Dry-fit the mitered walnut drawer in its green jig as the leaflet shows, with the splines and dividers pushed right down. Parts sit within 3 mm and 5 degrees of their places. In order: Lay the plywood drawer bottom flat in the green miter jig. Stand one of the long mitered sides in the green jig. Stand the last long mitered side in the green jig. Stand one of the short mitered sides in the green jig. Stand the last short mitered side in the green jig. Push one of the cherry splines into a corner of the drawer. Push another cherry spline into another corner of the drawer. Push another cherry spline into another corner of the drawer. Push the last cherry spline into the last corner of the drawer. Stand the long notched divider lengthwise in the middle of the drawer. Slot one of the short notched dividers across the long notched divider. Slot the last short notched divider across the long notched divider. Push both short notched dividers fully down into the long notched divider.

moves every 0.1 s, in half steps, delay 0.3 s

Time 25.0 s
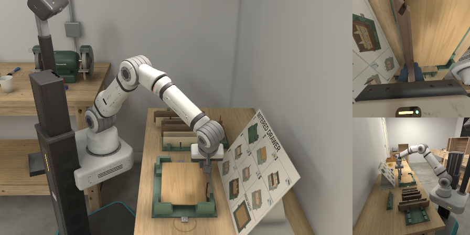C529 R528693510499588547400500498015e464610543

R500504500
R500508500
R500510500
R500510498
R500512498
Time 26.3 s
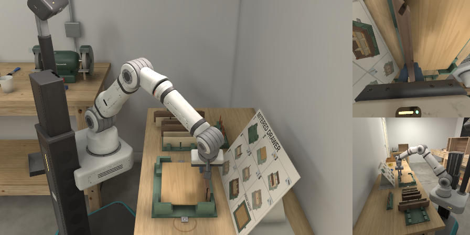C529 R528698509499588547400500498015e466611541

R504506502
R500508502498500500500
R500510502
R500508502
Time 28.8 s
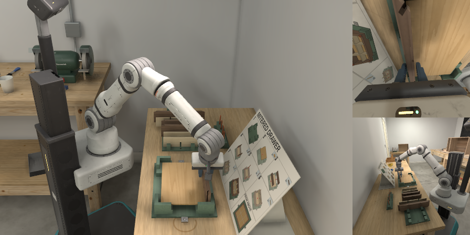C529 R529703510498591542400499498027e466611542

hold
hold
hold
hold
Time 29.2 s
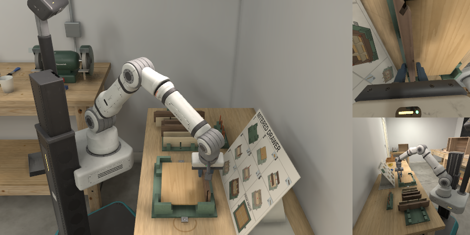C529 R529703510498591542400499498027e466611542

R500476500
R500452504
R503436516496504502500
R508436529493510509500
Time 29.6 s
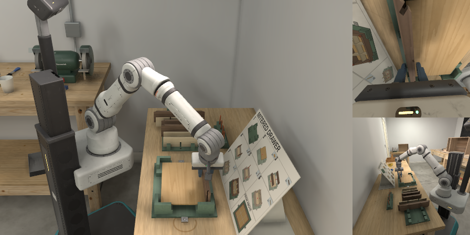C529 R529703510498591542400499498027e466611542

R516454551489518515500
R521478571485524517503
R522492579481526517500
R518494581479528518500
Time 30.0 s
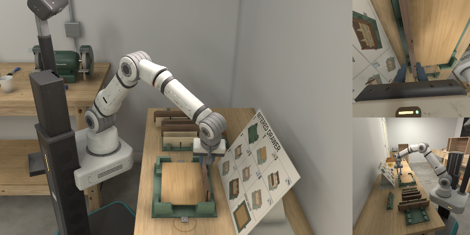C529 R530690514497592538400495503027e464607547

R514496581479528516500
R512496583479530512500
R510496583479530508500
R506496584478530506500
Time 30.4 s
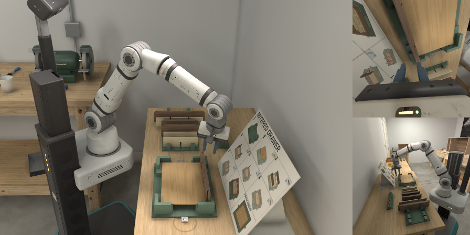C529 R534688531491596526404484524030e464601559

R502498586478530504500
R500498586478532500500
R497498589480532496500
R493498589481532493500
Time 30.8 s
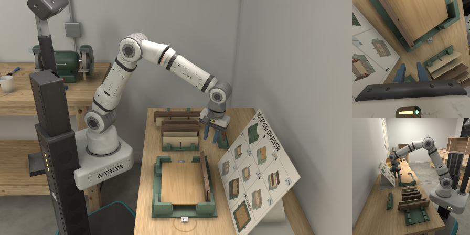C529 R536687549489599512413485547030e461596571

R489500589481532491500
R487500589483532487500
R483500592487532485500
R479500592489532483503
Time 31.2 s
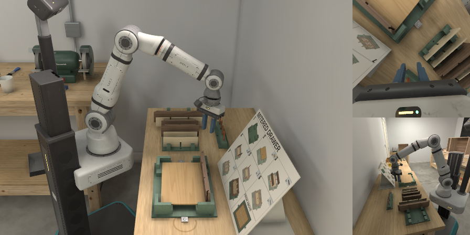C529 R535687567494600499426496567030e454592581

R473502590492532479500
R469504591496530476500
R463504591500530476500
R461506591504530476500
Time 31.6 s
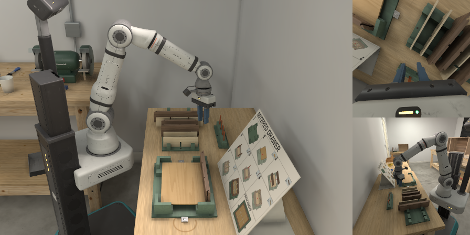C529 R531687587504599488444512582030e446588589

R457506589508528475500
R450508586512526477500
R444512584516526477500
R442514583520526478500
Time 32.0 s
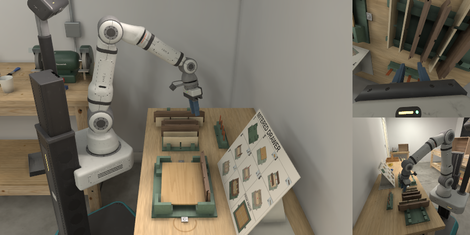C529 R523688606519597485466521592033e434585594

R440516577523522480500
R439520569523520484500
R448520554521516488500
R461516539518510493500
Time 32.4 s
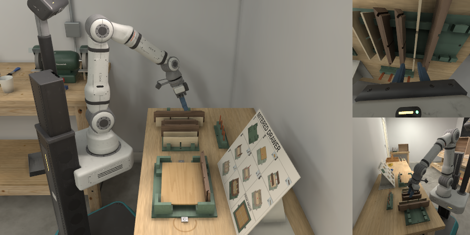C529 R511691624534594491487514598033e423584593

R479510520512506497500
R492504507
hold
hold
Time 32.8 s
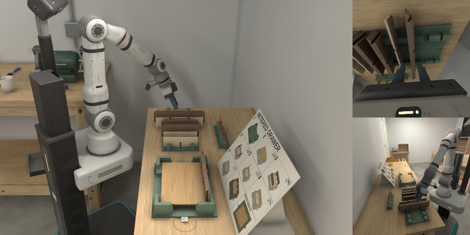C529 R501694635541591500497501600033e417584591

R508514499500500500497
R514530501
R520544501
R522546500500500500496
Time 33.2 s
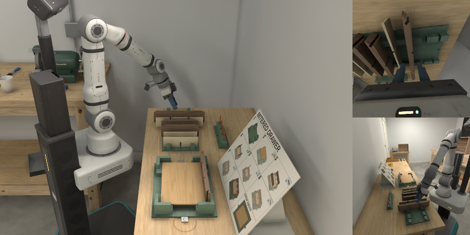C529 R501695635541591501498500600033e417584590

R520542501
R516534501
R508518499
hold
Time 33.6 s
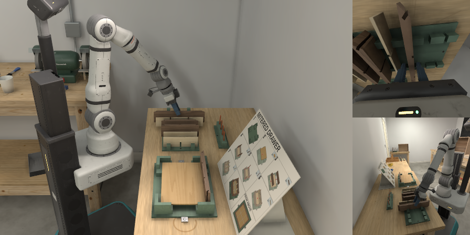C529 R505704635540591501498500600027e425584596

hold
R500500500500498500473
hold
hold
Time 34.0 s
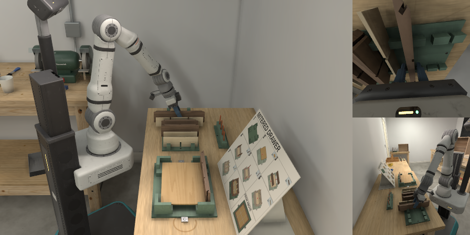C529 R506707635541591501498500600027e430585599

hold
hold
hold
R500500500500500500500
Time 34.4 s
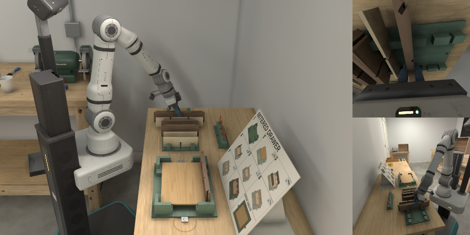C529 R506708635540591501497500600015e430585599

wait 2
R500476500
R500448500
R498420498
R497410490500504500500
R495428454500516500500
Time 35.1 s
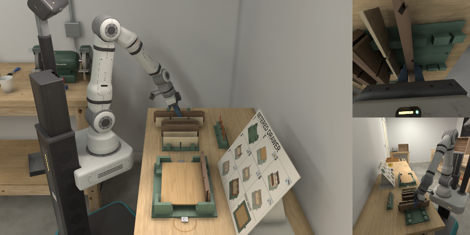C529 R506706635540591501497500600015e428585598

R490454415500530502500
R486474393500538502500
R486482389498540502500
R484490387498538502500
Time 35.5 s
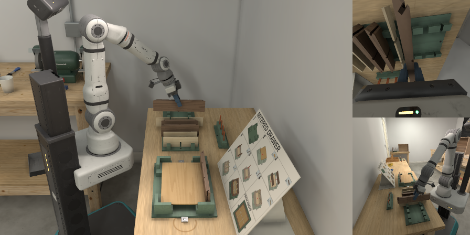C529 R506690631540591499502500600015e416584590

R486492387500538500500
R484492387500540500500
R486494387498540502500
R486496387498540502500
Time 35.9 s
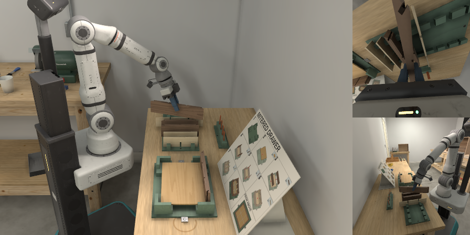C529 R503685608537592489529500596015e406584585

R484496387498540502500
R484496389498540500500
R484498389500540500500
R484500387500540502500
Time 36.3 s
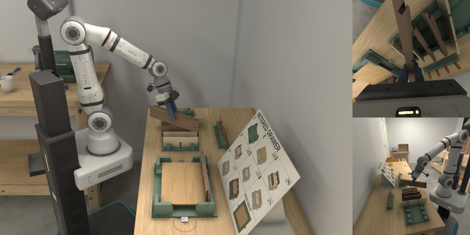C529 R500684584532593480555500584015e399585587

R484500387500538502500
R484502389498538502500
R484504389498540500500
R484504389500540500500
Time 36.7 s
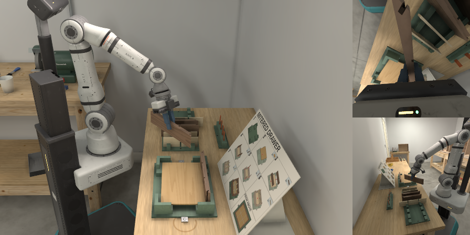C529 R496683561524593472576500565015e401585592

R484506389500540502500
R484508389500540502500
R484510389498540500500
R484514393498538500500
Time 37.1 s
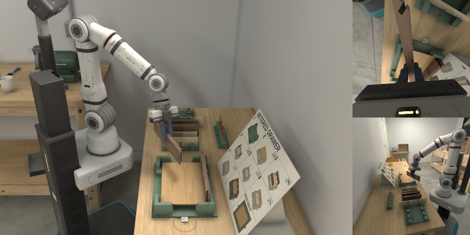C529 R493684538515593468591500541015e410584592

R485520403500534500500
R491532434500522500500
R495538466498512500500
R499528490
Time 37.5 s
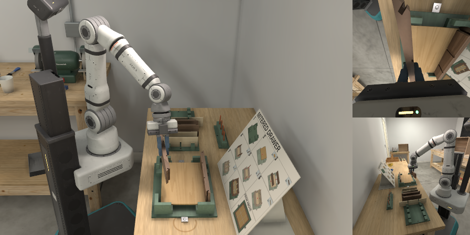C529 R489686515505594465599500514015e422584584

hold
R500500500
hold
hold
